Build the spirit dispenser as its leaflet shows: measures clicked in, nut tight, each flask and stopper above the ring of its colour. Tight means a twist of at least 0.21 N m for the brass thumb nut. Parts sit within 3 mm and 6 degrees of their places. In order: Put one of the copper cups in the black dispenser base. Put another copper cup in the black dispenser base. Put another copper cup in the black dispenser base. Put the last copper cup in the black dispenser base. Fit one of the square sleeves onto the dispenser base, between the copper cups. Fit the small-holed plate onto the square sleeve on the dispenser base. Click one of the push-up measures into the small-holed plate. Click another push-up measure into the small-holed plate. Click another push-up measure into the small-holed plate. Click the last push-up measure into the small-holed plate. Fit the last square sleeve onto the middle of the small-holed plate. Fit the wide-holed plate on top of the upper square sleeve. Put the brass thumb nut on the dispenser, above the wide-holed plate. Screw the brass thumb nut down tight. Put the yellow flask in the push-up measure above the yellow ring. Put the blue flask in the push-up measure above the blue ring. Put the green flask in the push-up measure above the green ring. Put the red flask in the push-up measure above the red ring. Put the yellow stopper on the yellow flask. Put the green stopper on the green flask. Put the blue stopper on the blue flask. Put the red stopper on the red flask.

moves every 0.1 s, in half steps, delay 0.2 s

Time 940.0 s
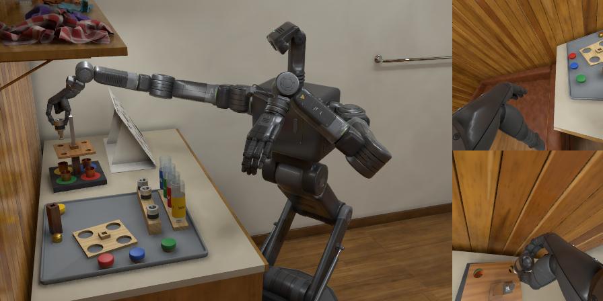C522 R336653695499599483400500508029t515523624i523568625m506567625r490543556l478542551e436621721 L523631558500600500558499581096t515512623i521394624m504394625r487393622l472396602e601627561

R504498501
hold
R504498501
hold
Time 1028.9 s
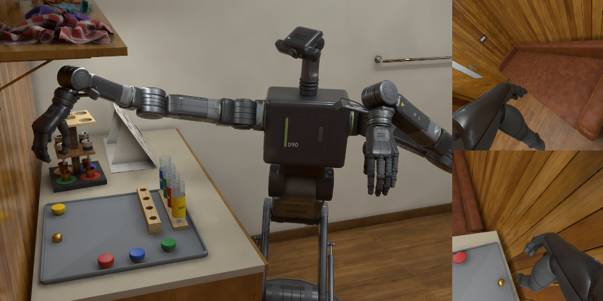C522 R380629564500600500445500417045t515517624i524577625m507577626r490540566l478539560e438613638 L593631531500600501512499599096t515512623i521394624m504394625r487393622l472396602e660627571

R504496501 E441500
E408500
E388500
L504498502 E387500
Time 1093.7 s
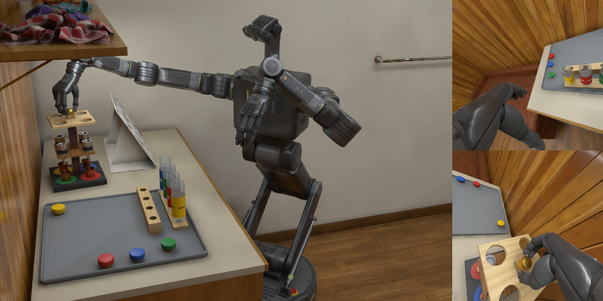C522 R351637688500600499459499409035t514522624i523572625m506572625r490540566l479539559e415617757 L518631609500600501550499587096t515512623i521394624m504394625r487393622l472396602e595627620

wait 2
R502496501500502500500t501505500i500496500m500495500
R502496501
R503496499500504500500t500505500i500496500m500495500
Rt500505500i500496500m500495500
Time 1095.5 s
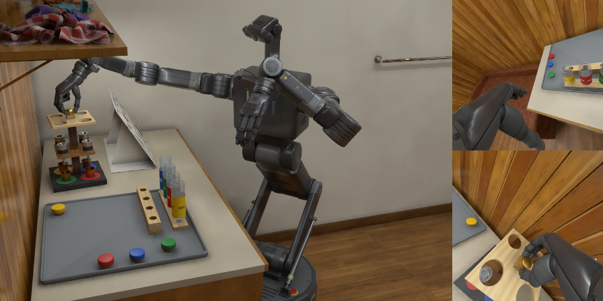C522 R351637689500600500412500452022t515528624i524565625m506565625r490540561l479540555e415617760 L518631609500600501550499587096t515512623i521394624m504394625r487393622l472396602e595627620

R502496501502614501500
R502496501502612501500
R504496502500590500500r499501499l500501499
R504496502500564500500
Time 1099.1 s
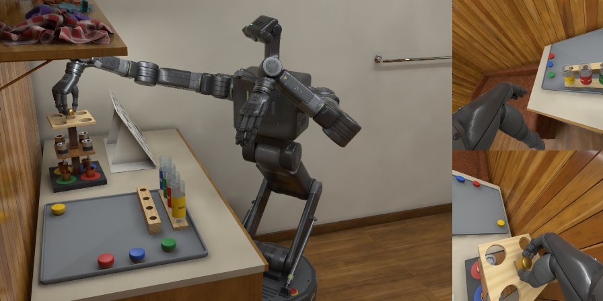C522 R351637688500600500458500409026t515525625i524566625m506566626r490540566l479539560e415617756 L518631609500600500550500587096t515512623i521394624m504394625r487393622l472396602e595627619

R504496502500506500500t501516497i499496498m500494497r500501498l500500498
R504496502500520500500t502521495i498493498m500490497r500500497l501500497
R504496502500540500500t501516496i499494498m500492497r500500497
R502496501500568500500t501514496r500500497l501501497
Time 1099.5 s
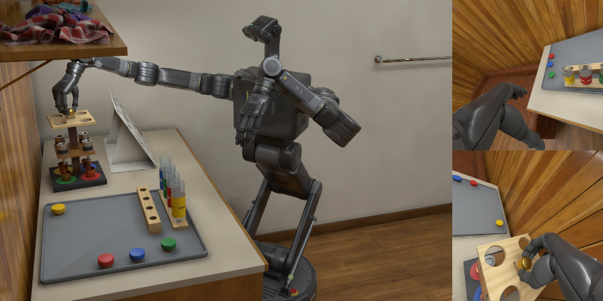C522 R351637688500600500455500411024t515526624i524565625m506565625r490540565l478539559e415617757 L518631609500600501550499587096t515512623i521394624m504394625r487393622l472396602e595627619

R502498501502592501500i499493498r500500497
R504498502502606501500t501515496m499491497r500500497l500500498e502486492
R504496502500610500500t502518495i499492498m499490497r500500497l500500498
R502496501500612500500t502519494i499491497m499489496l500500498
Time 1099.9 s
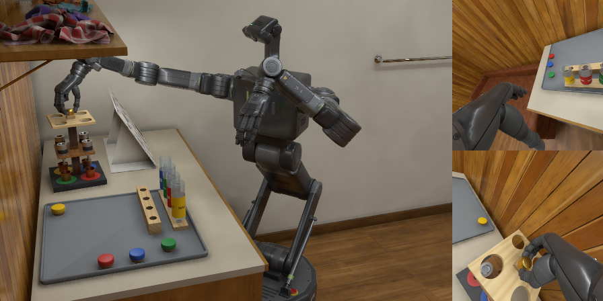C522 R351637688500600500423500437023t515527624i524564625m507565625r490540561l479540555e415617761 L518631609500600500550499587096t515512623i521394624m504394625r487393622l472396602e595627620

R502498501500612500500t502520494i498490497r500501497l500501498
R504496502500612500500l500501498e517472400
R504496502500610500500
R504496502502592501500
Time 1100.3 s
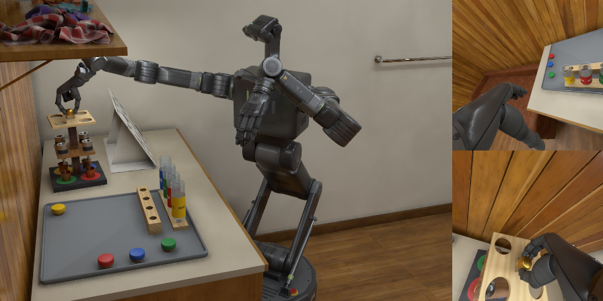C522 R351637688500600500400500508022t515527624i524564625m506564625r490540558l479540553e416614751 L518631609500600500550499587096t515512623i521394624m504394625r487393622l472396602e595627620

R505496503502566501500t502521494r500501499l500501499
R505496503500534500500
R505496503500512500500
Rr499501500
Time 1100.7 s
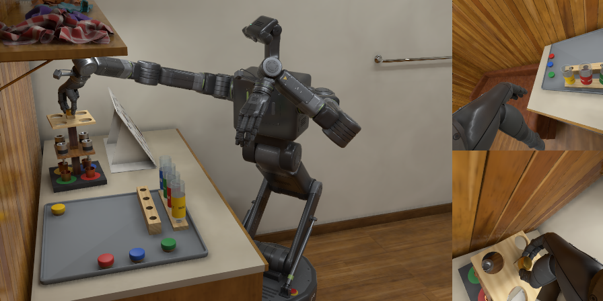C522 R351637688500600500424500565022t514527624i523564625m505564625r490541557l478541551e421609730 L518631609500600501550499587096t515512623i521394624m504394625r487393622l472396602e595627619

hold
hold
Rt501512497i499495499m500494498
R506496501500498500500t500501500i500499500m500499500
Rt500499500i500501500m500501500
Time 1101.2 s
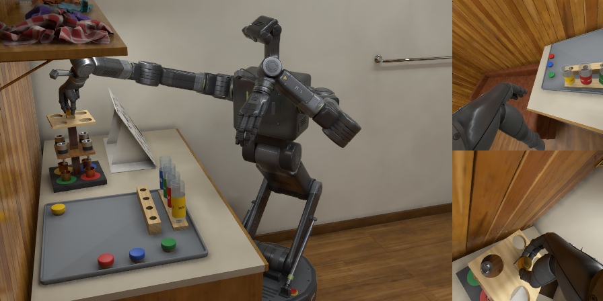C522 R351637689500600500428500570022t515527624i523564625m505564625r490542556l478542551e423609727 L518631609500600500550500587096t515512623i521394624m504394625r487393622l472396602e595627619

R504496500500494500500t500498500i500501500m500501500r501500500
R504496500500480500500t500498500i500502500m500502500
R504498500499460502500t500498500i500502500m500502500
R504498502500432500500t500497500i500504500m500505500r500498502l500499501
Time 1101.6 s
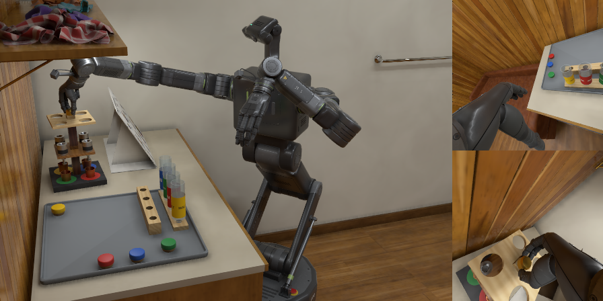C522 R351637689500600500426500568026t515525624i524566626m505566626r490542556l478542551e422609728 L518631609500600500550500587096t515512623i521394624m504394625r487393622l472396602e595627619

R504498502498408499500r499499504l501498505e472516608
R504496502498394499500l500499504
R504496502498392499500m501501500r500499506l501498504
R504498502500392500500l501498503
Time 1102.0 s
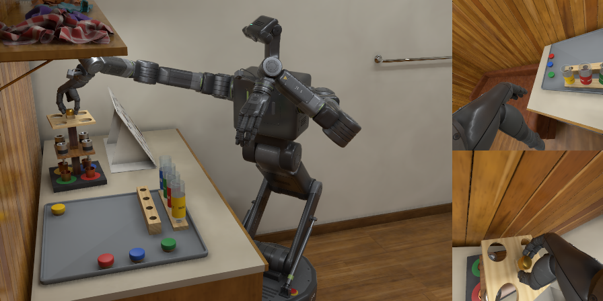C522 R352637689500600500403500524033t515522624i524571626m505571626r490541559l478540554e417612744 L518631609500600501550499587096t515512623i521394624m504394625r487393622l472396602e595627619

R503496499500392500500m501500499r500499505l501499503
R503496499498390499500r500500502e500510534
R502496501497394501500r500500502l500500501
R502494501497416501500l500500501
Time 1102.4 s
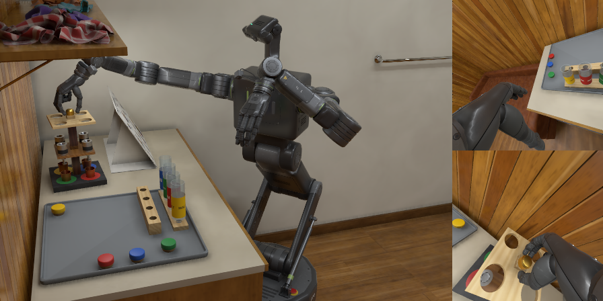C522 R352637689500600501413501451034t515522624i524571626m507571625r490540565l479539558e415616760 L518631609500600501550499587096t515512623i521394624m504394625r487393622l472396602e595627620

R502496501497440501500l500500501
R503496499498468499500
hold
hold
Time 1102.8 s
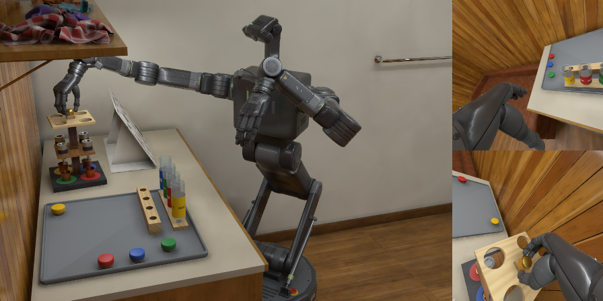C522 R352637689500600500450500414034t515522624i524571626m507571625r490540566l479539559e415617759 L518631609500600500550500587096t515512623i521394624m504394625r487393622l472396602e595627620

hold
R503496499t500505500i500494500m500496500
R501498498
Rt500505500i500494500m500496500
Rt500504500i500494500m500496500
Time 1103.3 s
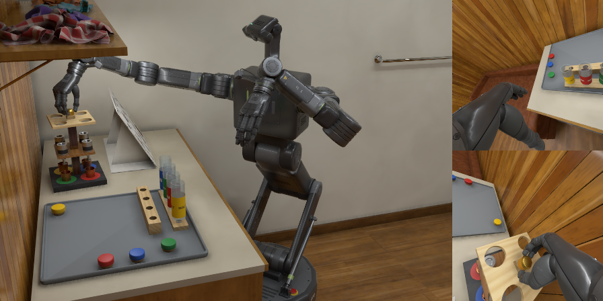C522 R351637689500600500451500413027t515525624i524567626m507569625r490540566l479539559e415617758 L518631609500600500550500587096t515512623i521394624m504394625r487393622l472396602e595627620

Rt500499500i500499500m500496501
Rm500496500
Rt501509498i499493498m500498499r500500499
Rt502523493i498487496m499493496r500500497l500501498
R504496502500502500500t503529490i498485495m499490495l501500497
R504496502499512502500t503527491r500500497l501501497
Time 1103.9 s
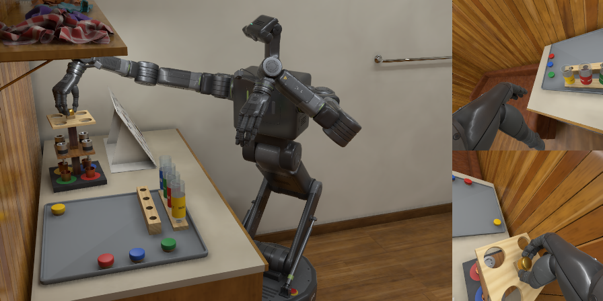C522 R351637688500600500451500413024t515525625i524564626m507565626r490540566l479539559e415617758 L518631609500600501550499587096t515512623i521394624m504394625r487393622l472396602e595627620

R503496499499528502500i497485495m500490496r500500497l501501498
R502496501500552500500r500500497l500500498
R502496501501578498500r500500497l500500498
R504496502500598500500e503486499
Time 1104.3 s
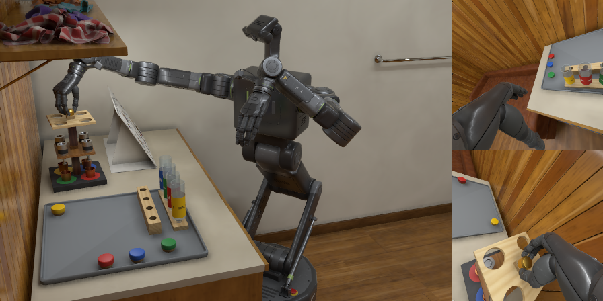C522 R351637688500600500444500417021t514528624i525563626m506564625r490540562l479540556e415617760 L518631609500600500550500587096t515512623i521394624m504394625r487393622l472396602e595627620

R504496502500606500500t504530489i497484494m499488495r500501497l500501498
R504496502500606500500t505533487i497482493m499486494l500501498
R502496501500608500500t505535485i496480493m499485493l500501498
R504496502502600501500r499501498
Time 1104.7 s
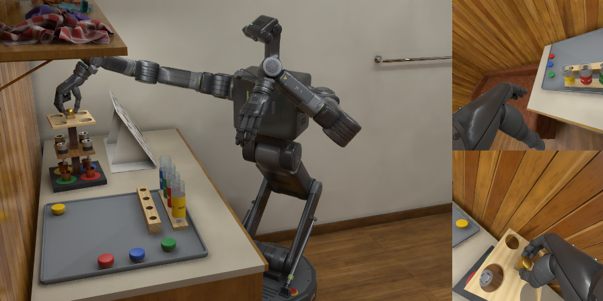C522 R351637688500600500404500473021t514528624i525563626m506565625r491540558l479540553e416614757 L518631609500600501550499587096t515512623i521394624m504394625r487393622l472396602e595627620

R504496502502588501500l500501499
R503496504502574501500i497480492r500501499
R503496504500562500500
R504496505500550500500t506535485r500502499
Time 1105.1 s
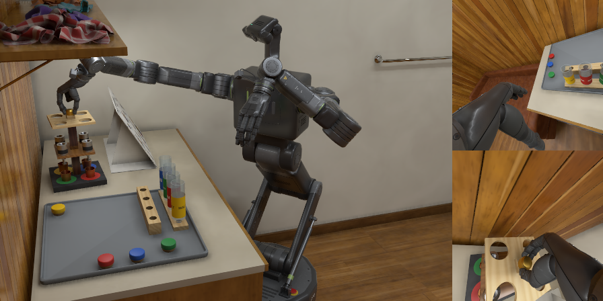C522 R351637688500600500405500531020t514528624i524563626m506564625r490541557l478541551e417612745 L518631609500600501550499587096t515512623i521394624m504394625r487393622l472396602e595627620

R504496505500540500500
R504494505502528501500
R505494503502518501500
R505496503500510500500
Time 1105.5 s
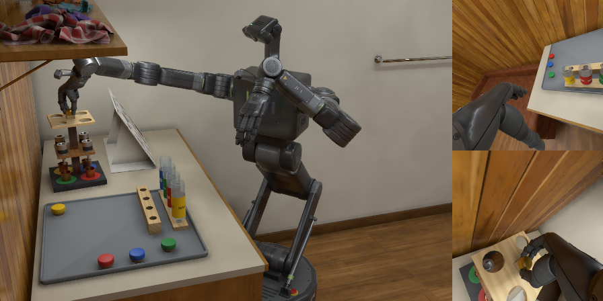C522 R351638688500600499423500563020t513528624i525562626m506564625r490543556l478542551e421610732 L518631609500600501550499587096t515512623i521394624m504394625r487393622l472396602e595627620

Rt509535485m499484493
R504494505
hold
hold
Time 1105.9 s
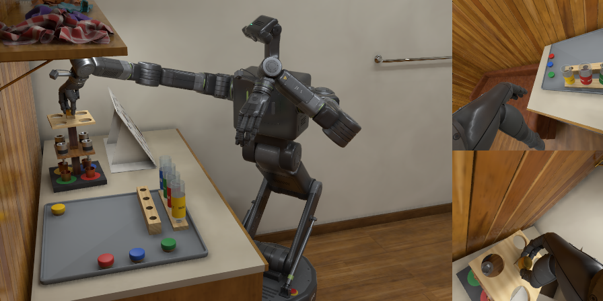C522 R351638688500600500429500570020t513528624i526562626m506565625r490543556l478542551e422610727 L518631609500600500550499587096t515512623i521394624m504394625r487393622l472396602e595627620

R505496503500498500500t506528490i496485495m500489495
R506496501t502510498i498495499m500496499
R506496501500496500500t500499500i500501500m500501500
Rt500499500m500501500
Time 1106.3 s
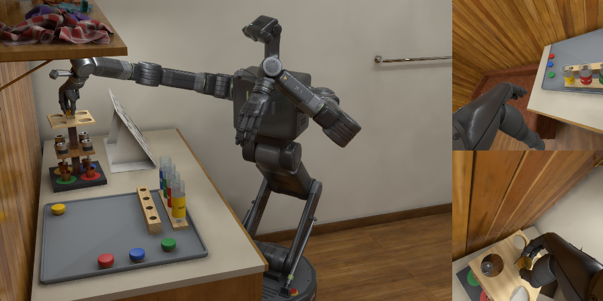C522 R351637688500600500428500570020t514528624i525562626m505564625r490543556l478542551e422610727 L518631609500600500550499587096t515512623i521394624m504394625r487393622l472396602e595627620

R504496500500496500500t500498500i500501500m500501500
R504496500500494500500t500498500i500501500m500502500
R504496500500482500500t500495500i500506500m500506500r500499501l500499501e492494528
R504496502500466500500t501496500i499508499m500507500r500499502l500500503
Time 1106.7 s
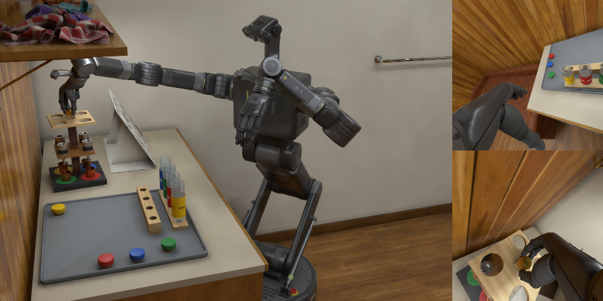C522 R351637689500600500427500569025t514526624i526565626m505566625r490543556l478542551e422610728 L518631609500600500550500587096t515512623i521394624m504394625r487393622l472396602e595627620

R504498502500440500500t501498500i498506499m501504500r500498506l500498505
R504498502498418499500i498502499m501500500r500499504l500499503
R504498502498406499500i499499500r500497504l501498505
R504496502498408499500r500498503l501499503
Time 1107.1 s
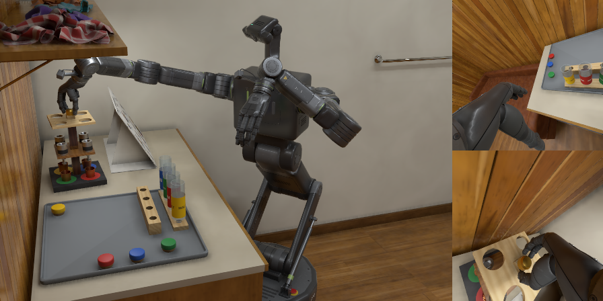C522 R352637688500600501414499551036t514522624i525572625m505573625r490542558l478541554e419610738 L518631609500600501550499587096t515512623i521394624m504394625r487393622l472396602e595627620

R504496500500426500500r500499503l501499503
R503496499499448502500
R503496499499472502500r500500502l500500501
Rr500500502
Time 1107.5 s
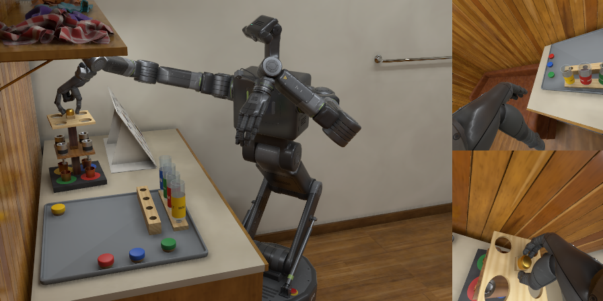C522 R352637689500600500400500494035t514522624i524571625m506571625r490539563l479539558e416614755 L518631609500600500550500587096t515512623i521394624m504394625r487393622l472396602e595627620

R504496500r500501501
R504496502498500499500r500501501
hold
hold
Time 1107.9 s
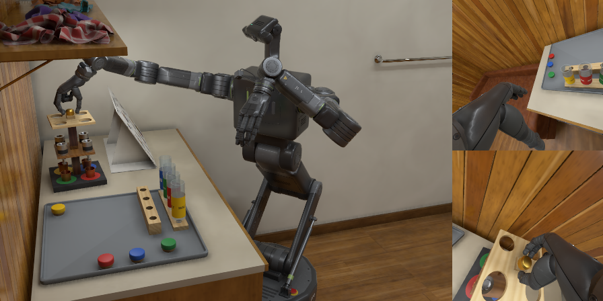C522 R352637688499600500402499481034t514522624i524571625m506571625r490540565l478539559e415615757 L518631609500600501550499587096t515512623i521394624m504394625r487393622l472396602e595627620

R503498499t501505500i500495500m500496500
R501498498
Rt500505500i500495500m500496500
R502496501t500502500i500495500m500496500
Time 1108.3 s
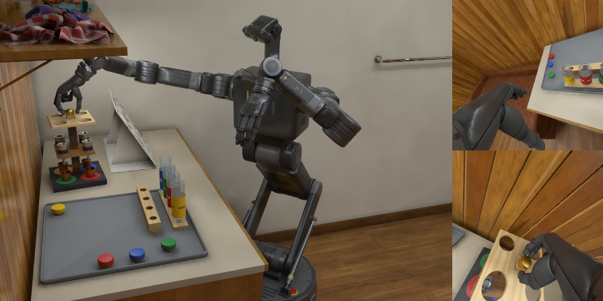C522 R351637689500600500402500481033t515523624i524570625m506570625r490540566l478539559e415615757 L518631609500600500550499587096t515512623i521394624m504394625r487393622l472396602e595627620

Rt500500499i500495500m500496500
Rt500501500i500499500m500501500
Rt501515496i499494498m500495498r500500499l500500499
Rt503529490i498488495m500489495r500500497l501500497
Rt504538485i497482494m499484493
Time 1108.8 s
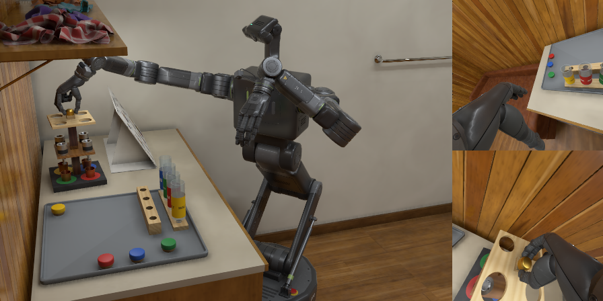C522 R351637688500600500402500481026t515525625i524565626m506566625r490540566l478539559e415615757 L518631609500600501550499587096t515512623i521394624m504394625r487393622l472396602e595627620

R502496501500502500500t504536485i497482493r500500497l501501497
R502496501500504500500m499484493r500500497l501501498
R501496503500510500500r500500497l500500498
R503496504500514500500i497483494r500500497l500500498
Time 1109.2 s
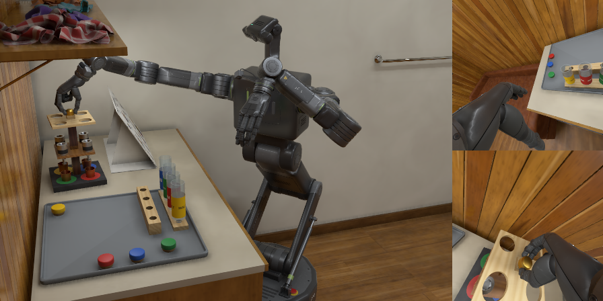C522 R351637688500600500402500482021t515528624i524564625m505565625r490540562l479540556e415615757 L518631609500600501550500587096t515512623i521394624m504394625r487393622l472396602e595627620

R503496504500520500500e503488490
R501496503502524501500r500501497l500501498
R501496503502524501500
R501496503500522500500
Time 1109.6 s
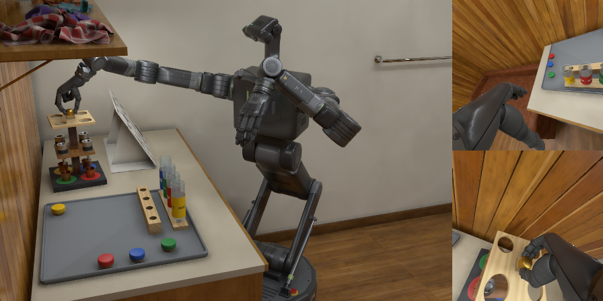C522 R351637688500600499400500492021t514528624i524564625m506565625r491540559l479540554e416614755 L518631609500600501550499587096t515512623i521394624m504394625r487393622l472396602e595627620

R503496504500518500500r499501499l500501499
R503496504500512500500
hold
Rt510534485r500501499l500501499
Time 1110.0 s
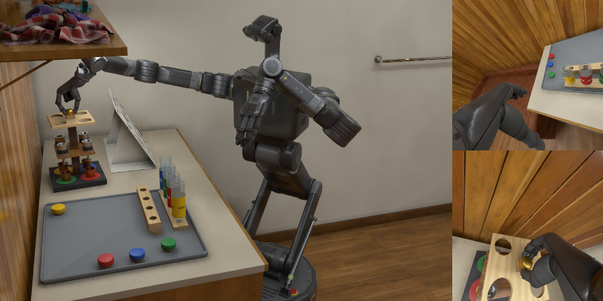C522 R351637688500600500400500506020t511529624i524563625m506565625r490541557l478541552e416613752 L518631609500600501550499587096t515512623i521394624m504394625r487393622l472396602e595627620

hold
hold
R502496505500506500500
R502496505500512500500
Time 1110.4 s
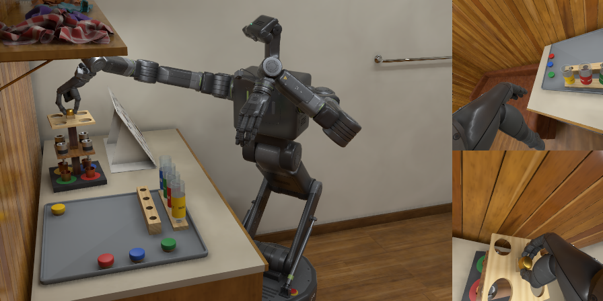C522 R351637688500600500400500507020t512529624i524563625m506565625r490542556l478542551e416613752 L518631609500600501550499587096t515512623i521394624m504394625r487393622l472396602e595627620

R503496504500516500500
R503496504502516501500
R503496504502516501500
R502496505500514500500t510534485i497483493r500501500
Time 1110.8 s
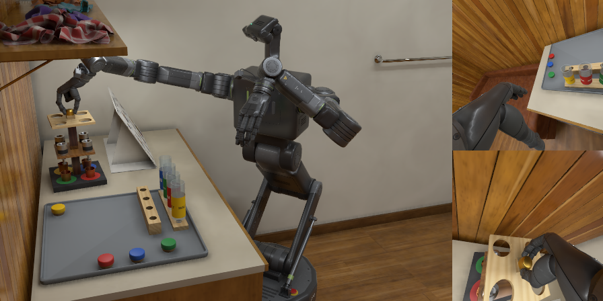C522 R351637688500600499401500514020t512529624i524563625m506565625r490542556l478542551e416613750 L518631609500600501550499587096t515512623i521394624m504394625r487393622l472396602e595627620

hold
R502496505500504500500
hold
hold
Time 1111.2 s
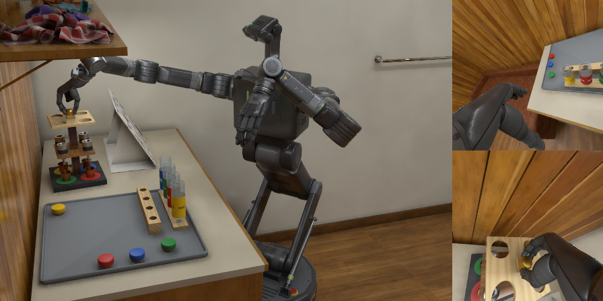C522 R351637688500600500402500521020t512529624i525563625m506565625r490543556l478542551e417612748 L518631609500600501550499587096t515512623i521394624m504394625r487393622l472396602e595627620

R501496503500508500500t511535485i495483493
R503496504500516500500
R503496504500518500500
R503496504500518500500
R503496504500516500500
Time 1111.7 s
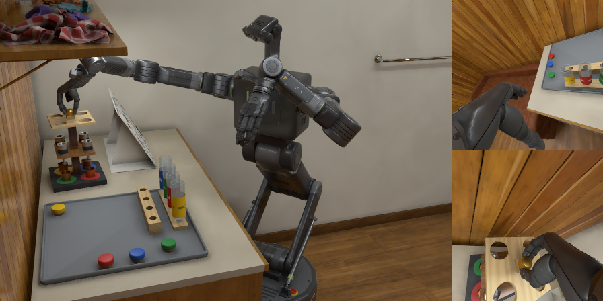C522 R351637688500600500404500527020t513529624i523564625m506565625r490543556l478542551e417612747 L518631609500600500550499587096t515512623i521394624m504394625r487393622l472396602e595627620

R503496504500514500500
R503496504500510500500
R503496504500508500500
hold
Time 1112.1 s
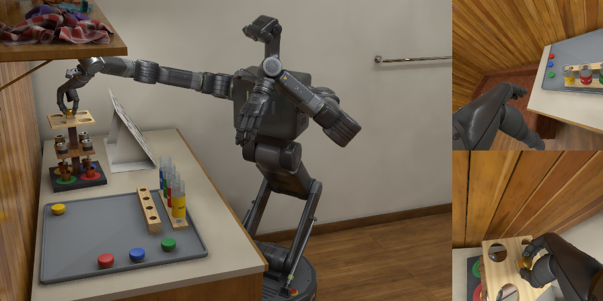C522 R351637688500600500406500535020t513529624i523564625m506565625r490543556l478542551e417611744 L518631609500600501550499587096t515512623i521394624m504394625r487393622l472396602e595627620

hold
R503496504500506500500
R503496504500512500500
R503496504500516500500
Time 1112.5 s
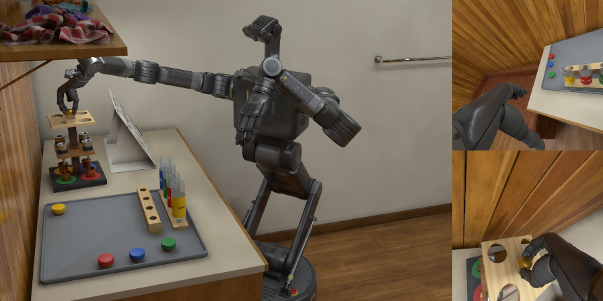C522 R351637688500600500407500537020t513529624i523563625m506565625r490543556l478542551e418611743 L518631609500600501550499587096t515512623i521394624m504394625r487393622l472396602e595627620

R504496505502518501500
R504496505502516501500
R504496505500514500500t511535485
hold
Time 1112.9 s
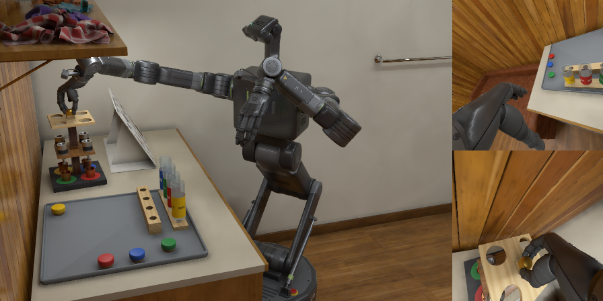C522 R351637688500600500411500546020t513529624i523563625m506565625r490543556l478542551e418611740 L518631609500600501550499587096t515512623i521394624m504394625r487393622l472396602e595627620

R503496506500506500500
hold
hold
R504496505500506500500
